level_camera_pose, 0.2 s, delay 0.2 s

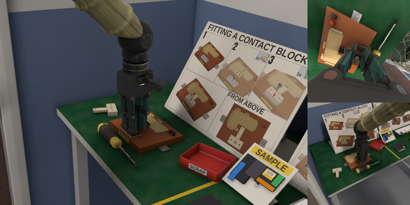R -33 476 901, 0 100 0, -76 0 -65, 21. Base. Camera 529, 2 42 91, 100 -4 0
R492619475500600500424500435021 B500500500

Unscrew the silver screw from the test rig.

R492620475500600500424501435000
